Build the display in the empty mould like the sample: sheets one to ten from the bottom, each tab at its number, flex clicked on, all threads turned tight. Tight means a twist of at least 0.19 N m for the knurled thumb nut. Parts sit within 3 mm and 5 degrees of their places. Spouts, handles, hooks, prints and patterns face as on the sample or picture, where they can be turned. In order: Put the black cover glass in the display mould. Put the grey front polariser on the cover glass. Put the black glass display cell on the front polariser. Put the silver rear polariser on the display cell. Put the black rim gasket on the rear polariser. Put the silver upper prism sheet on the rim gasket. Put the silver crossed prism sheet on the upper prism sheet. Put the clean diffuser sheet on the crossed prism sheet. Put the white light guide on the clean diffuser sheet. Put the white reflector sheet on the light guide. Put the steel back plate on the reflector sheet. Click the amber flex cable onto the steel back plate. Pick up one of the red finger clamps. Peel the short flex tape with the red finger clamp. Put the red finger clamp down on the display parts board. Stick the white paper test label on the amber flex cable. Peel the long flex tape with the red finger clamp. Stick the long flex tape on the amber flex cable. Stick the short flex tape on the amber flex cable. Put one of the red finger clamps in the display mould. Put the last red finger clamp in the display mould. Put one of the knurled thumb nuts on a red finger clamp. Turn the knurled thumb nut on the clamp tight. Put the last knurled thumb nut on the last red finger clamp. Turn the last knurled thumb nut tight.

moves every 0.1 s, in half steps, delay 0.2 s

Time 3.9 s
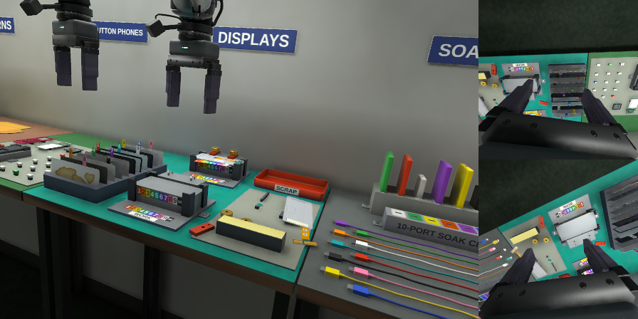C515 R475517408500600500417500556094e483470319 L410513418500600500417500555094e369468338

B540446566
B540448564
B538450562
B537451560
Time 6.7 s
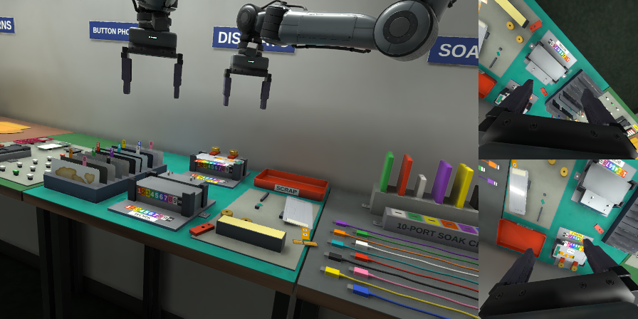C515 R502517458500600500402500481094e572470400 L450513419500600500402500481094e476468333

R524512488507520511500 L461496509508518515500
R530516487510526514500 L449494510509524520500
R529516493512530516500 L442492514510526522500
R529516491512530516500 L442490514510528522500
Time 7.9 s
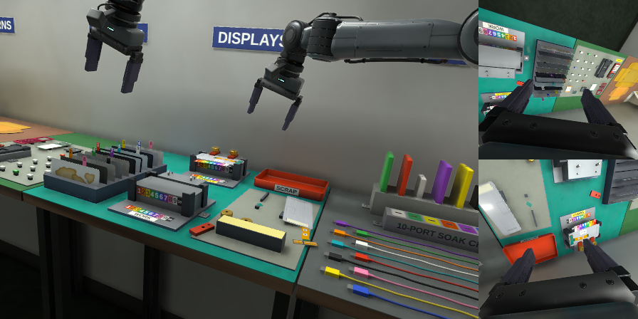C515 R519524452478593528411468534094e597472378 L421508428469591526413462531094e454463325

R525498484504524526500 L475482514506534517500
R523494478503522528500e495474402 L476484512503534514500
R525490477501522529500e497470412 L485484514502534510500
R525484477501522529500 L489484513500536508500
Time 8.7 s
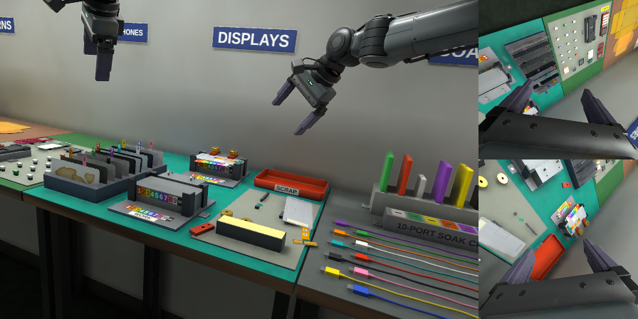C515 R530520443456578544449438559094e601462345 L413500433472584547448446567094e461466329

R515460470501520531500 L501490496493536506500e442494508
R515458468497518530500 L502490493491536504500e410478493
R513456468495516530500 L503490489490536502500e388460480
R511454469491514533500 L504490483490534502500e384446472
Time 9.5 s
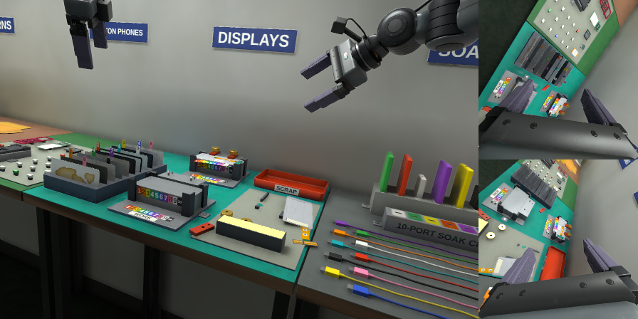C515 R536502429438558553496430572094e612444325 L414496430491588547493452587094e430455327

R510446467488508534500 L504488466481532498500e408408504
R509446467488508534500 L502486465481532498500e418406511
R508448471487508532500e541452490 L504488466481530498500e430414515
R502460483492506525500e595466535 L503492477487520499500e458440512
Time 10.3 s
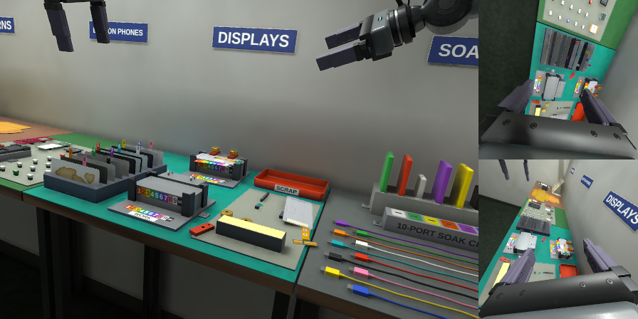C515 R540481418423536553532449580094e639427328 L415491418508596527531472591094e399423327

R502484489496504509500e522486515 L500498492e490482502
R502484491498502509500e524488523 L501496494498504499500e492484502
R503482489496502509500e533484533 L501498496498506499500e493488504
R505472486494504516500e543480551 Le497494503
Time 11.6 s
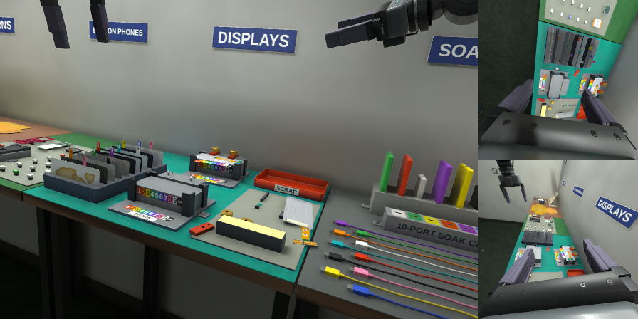C515 R542473412420526554543462582094e659418347 L415491416510597523537475590094e396418328

R500542500e500542500 L500542498e500542500
R500550500e498548500 L500552500e502546500
R500552500e498548499 L500552500e500546502
R500548500e498546499 L500548500e500544502
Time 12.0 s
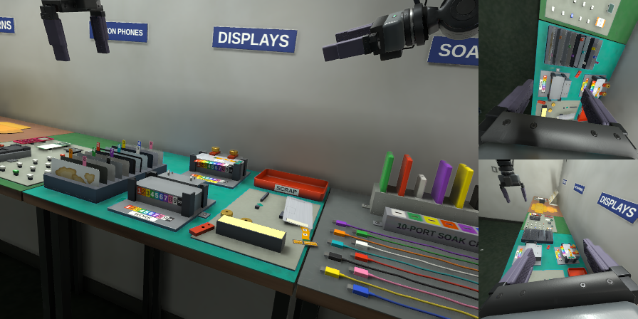C515 R542479412420526554543462582094e658426347 L415496416510597523537475590094e396425328

R500544500e500544500 L500544500e500544500
R500544500e500544500 L500544500e500544502
R500544500e500544500 L500544500e500544500
R500542500e500542502 L500542500e500544500
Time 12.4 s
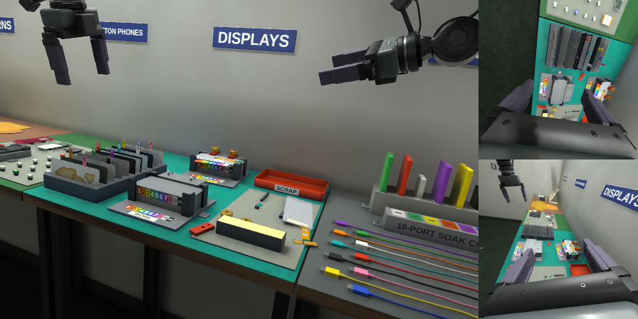C515 R542490412420526554543462582094e658436347 L415508415510597523537475590094e396435328

R500540500e500540502 L500540500e500542502
R500540500e500540500 L500540500e500540502
R500538500e500540500 L500540498e500540500
R500542500e500542500 L500542498e500542500
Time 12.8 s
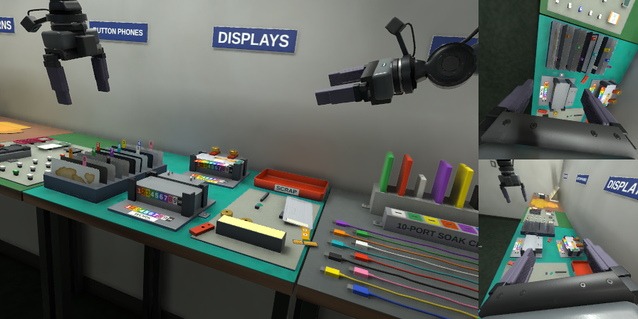C515 R542501412420526554543462582094e658445347 L415518416510597523537475590094e396445328

R500542500e500542500 L500540500e500542502
R500540500e500540500 L500540500e499542502
R500538500e500540500 L500540500e499542502
R500532500e502538501 L500534500e499542502
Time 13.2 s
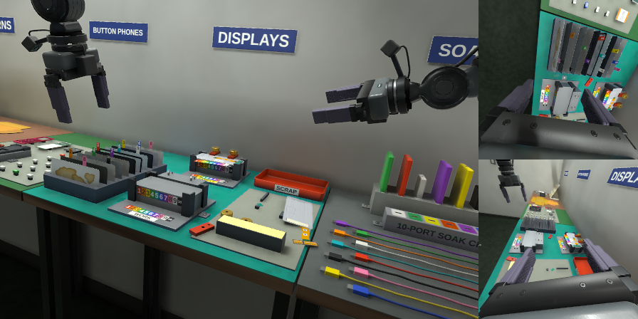C515 R542510412420526554543462582094e658455347 L415528415510597523537475590094e396454328

R500522500e502528501 L500520500e499530502
R500510500e502512501 L500508500e500512502
Le500502502
hold
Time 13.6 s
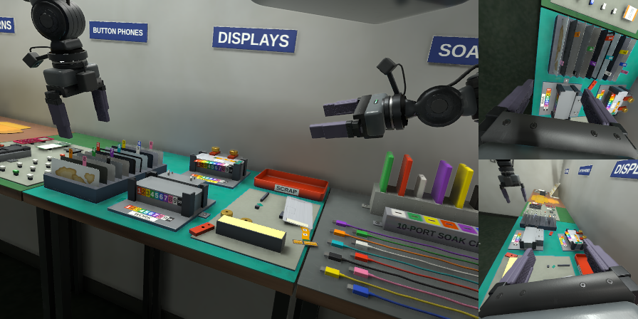C515 R542516412420526554543462582094e659463347 L415535415510597523537475590094e396462328

L500502500
hold
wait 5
L493508524498500500460e476474530
L487514546498500500460e462460556
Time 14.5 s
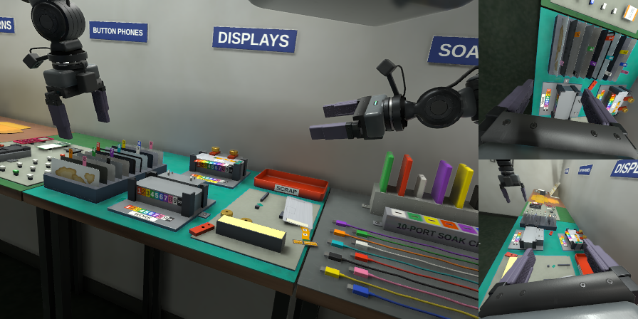C515 R542517412420526554543462582094e659463347 L415535415510597523537475590094e396462328

L483512549500500502460e468464555
L488510536
L491510529500500500500
L491510531500500500460
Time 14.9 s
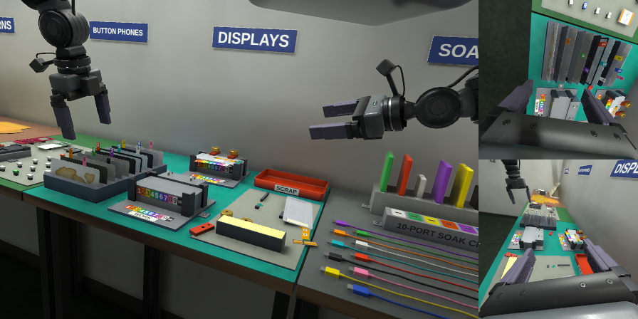C515 R542517412420526554543462582094e659463347 L413537423509597523537476590094e390456337

L490508533500500500460
L489508531500500500462e488474542
L483510539e500520533
L480516552e515576529
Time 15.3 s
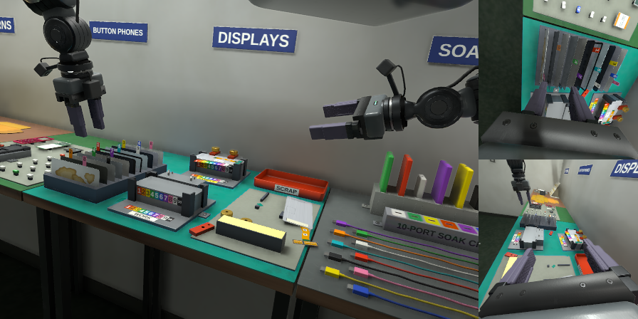C515 R542517412420526554543462582094e659463347 L411539430509597522537476590043e386450347

L484520561e523592544
L480522573498500500500e523580562
L473524585e520556582
L478520579e512526577
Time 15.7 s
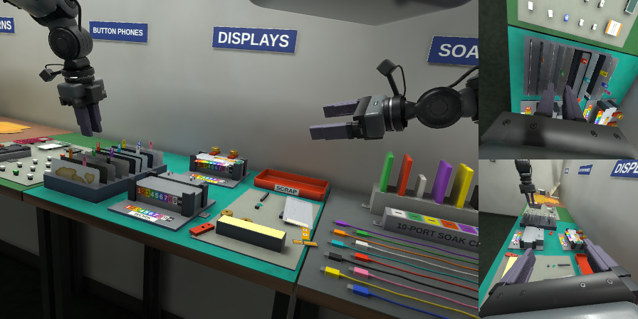C515 R542517412420526554543462582094e659463347 L406543443509597522537476590020e388461355

L484512553500500502500e509510553
L490506527e505504528
hold
hold
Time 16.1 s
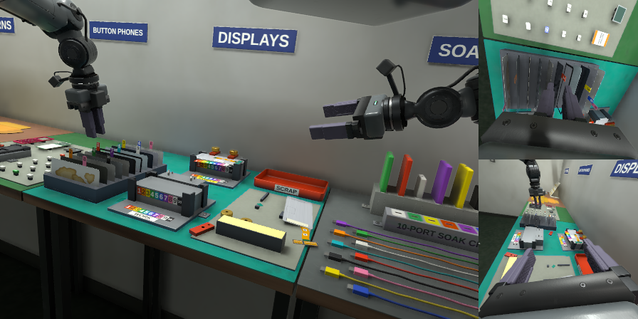C515 R542517412420526554543462582094e659463347 L402547457509597521537477590020e392469370

hold
hold
hold
L501506504491500504500e505502528
L502512510481500507500e512504557
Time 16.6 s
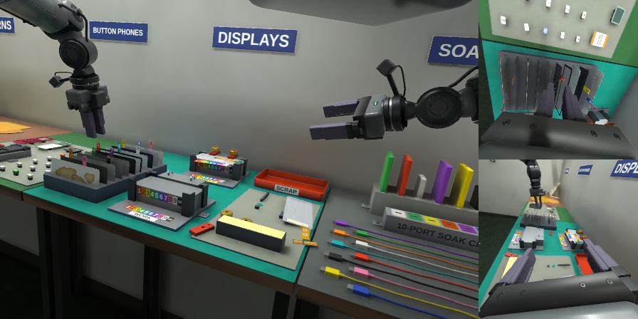C515 R542517412420526554543462582094e659463347 L402547457508597521537477590020e392469371

L506512517476500510500e519504578
L508516515472500511500e521492587
L507524513474502510500e523484585
L502528510478502510500e522482573
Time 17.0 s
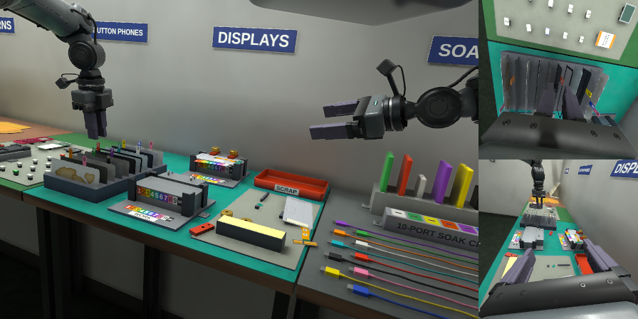C515 R542517412420526554543462582094e659463347 L402549459504599510538490592020e394470381

L500534502487500507500e515490546
L498536499e506494517
L499524496
hold
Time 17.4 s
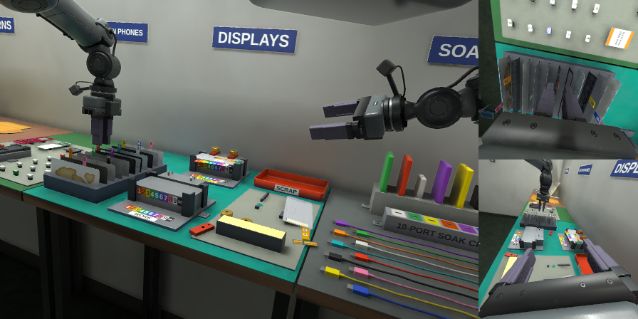C515 R542517412420526554543462582094e659463347 L403556461497600494539507592020e398467397

hold
L498500500500500500480
hold
hold
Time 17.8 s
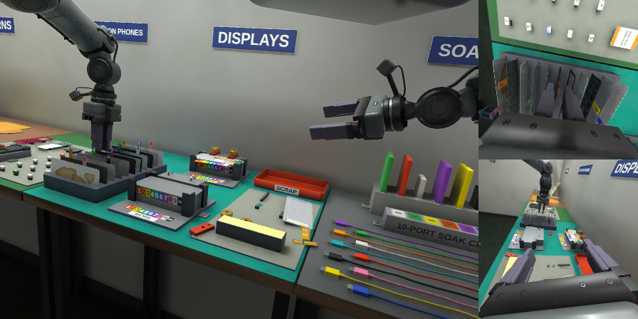C515 R542517412420526554543462582094e659463347 L403559461497600494539507592020e399466397

hold
hold
hold
hold
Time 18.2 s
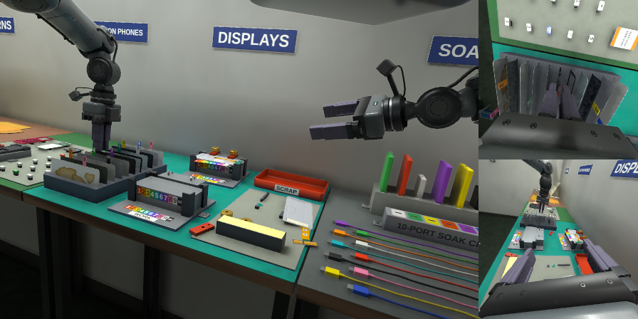C515 R542517412420526554543462582094e659463347 L403559461497600494539507592011e399466397

hold
L502466501e489480497
L502430501503500497500e476464485
L498412492517500492500
L499410478528500489500
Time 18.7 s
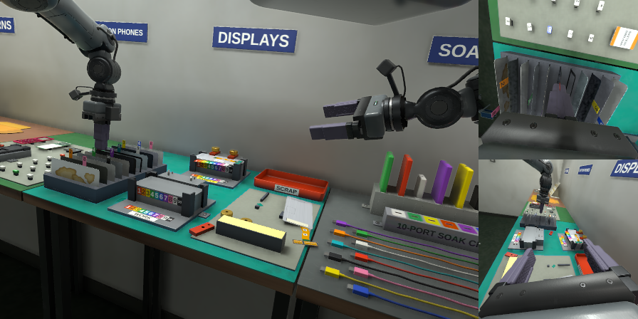C515 R542517412420526554543462582094e659463347 L403558461497600494538507592000e398465397

L500418467532500486500
L507428469535500483500
L519456469535500483500
L532486461536500485500
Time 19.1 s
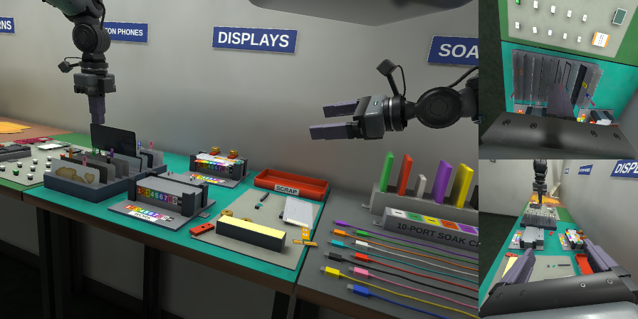C515 R542517412420526554543462582094e659463347 L403539458503600509538491592000e388454379

L544508459536502485500
L549516457535502483500
L549520457537500483500
L549520455537500483500
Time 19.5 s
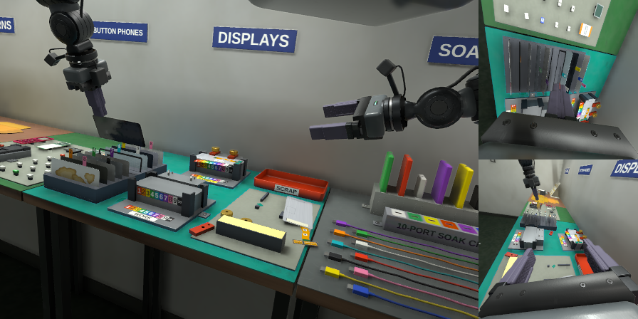C515 R542517412420526554543462582094e659463347 L410532449514592537536460585000e384440356

L548520453536500485500
L547518456536500485500
L547518456537500485500
L546518454537500485500
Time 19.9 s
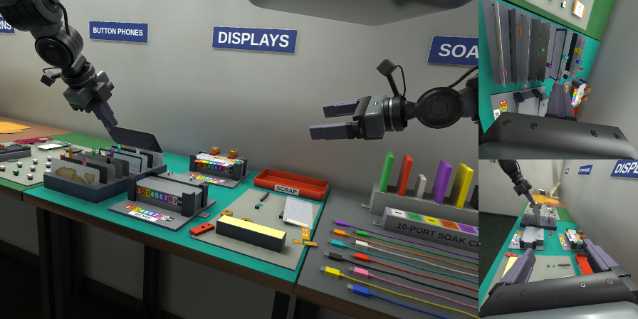C515 R542517412420526554543462582094e659463347 L421536439525577559530436571000e384430347

L544520452536500485500
L545520456536500485500
L544526459536498485500
L544536463536498485500
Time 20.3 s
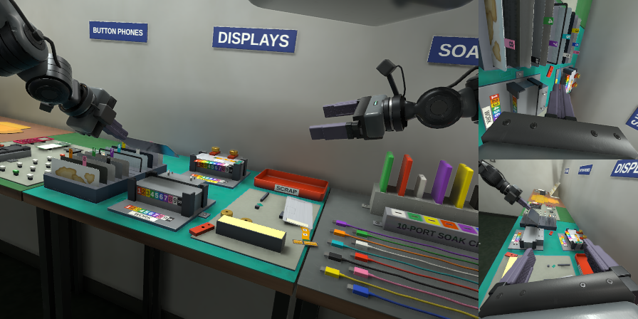C515 R542517412420526554543462582094e659463347 L431540429533555577521416550000e384436347

L542552467536500485500
L539562474536500485500
L534558479530500489500
L525546486520500491500
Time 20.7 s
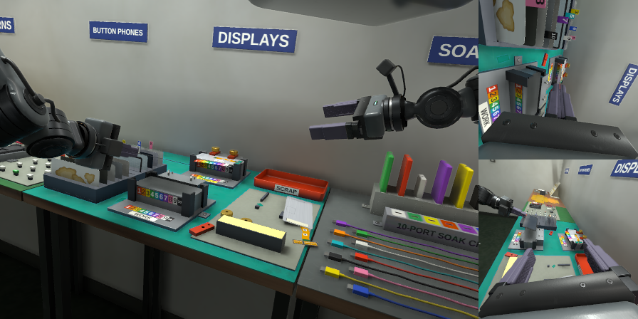C515 R542517412420526554543462582094e659463347 L439547421537532587512405530000e389460348

L511526493511498495500
Le512518505
hold
hold
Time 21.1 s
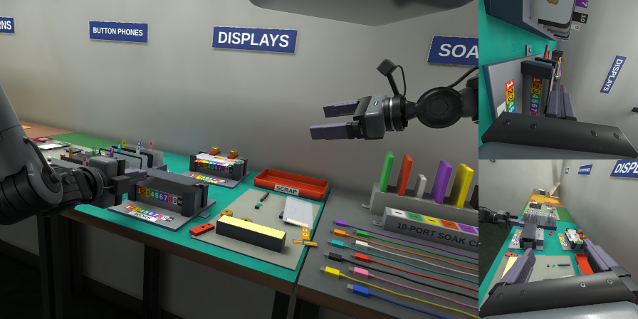C515 R542517412420526554543462582094e659463347 L446559417538510592504401509000e399480347

hold
hold
hold
L502512500
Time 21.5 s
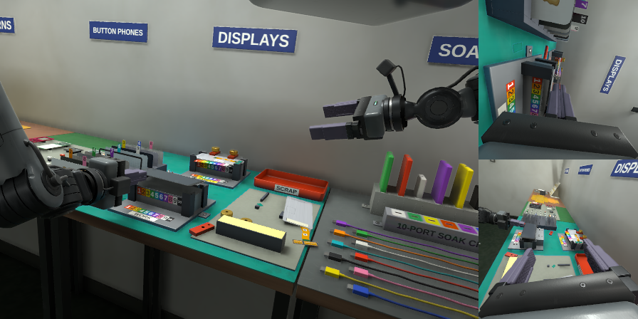C515 R542517412420526554543462582094e659463347 L446559417538510592504401509000e399480348

L502524501
L502526501
L500520500500500500520
L500514498
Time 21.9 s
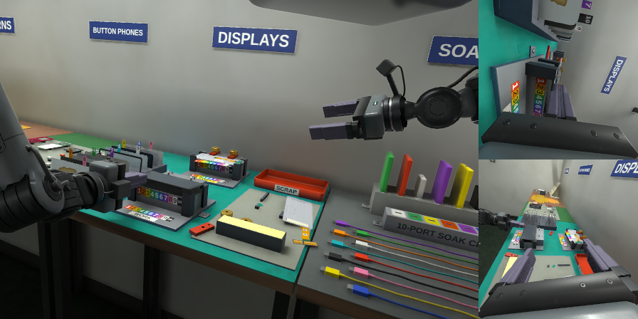C515 R542517412420526554543462582094e659463347 L446561417538510592504401510000e401482348

hold
hold
hold
hold
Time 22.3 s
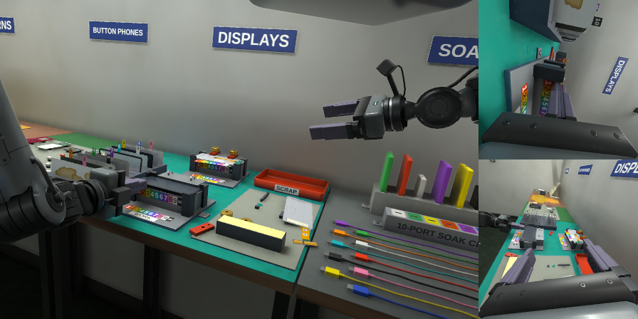C515 R542517412420526554543462582094e659463347 L446564417538510592504401509000e403485348

hold
hold
hold
hold
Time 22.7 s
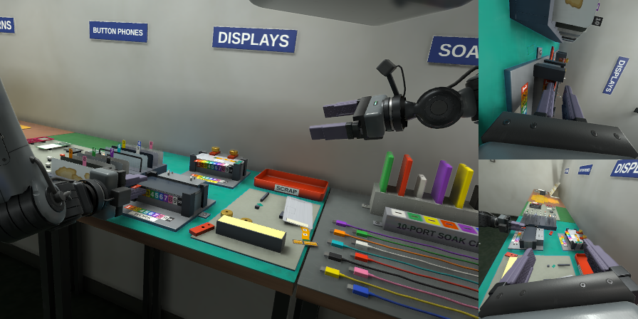C515 R542517412420526554543462582094e659463347 L446564417538510592504401510020e402485348

L491490480496500501500
L478478462489500505500
L476464471478500510500
L482454492470500513500
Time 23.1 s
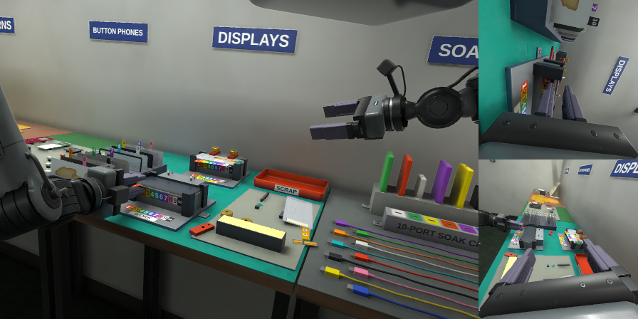C515 R542517412420526554543462582094e659463347 L446563416538511592504401511020e401483347

L485448506466502514500
L484450504464502515500
L479456505466500514500
L472464511466500512500
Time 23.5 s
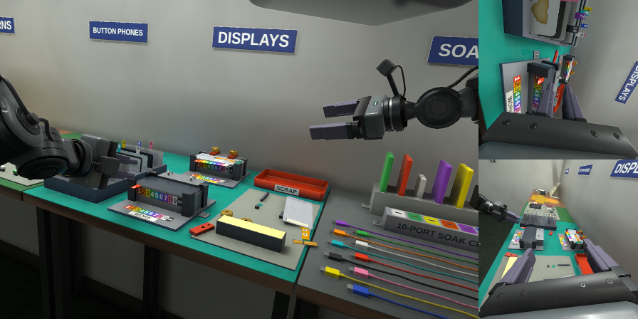C515 R542517412420526554543462582094e659463347 L441553413536537586515407534020e389461347

L461472518466502512500
L452480522466502514500
L441492527464500515500
L432502533464500513500
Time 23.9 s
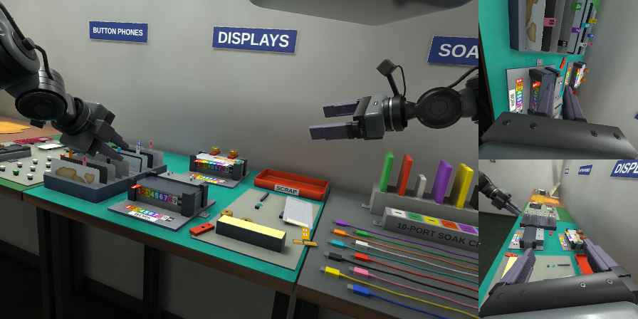C515 R542517412420526554543462582094e659463347 L433545415530562573524421557020e385437346

L425506537464500515500
L423508537464500515500
L422508535464500515500
L424506535464500515500
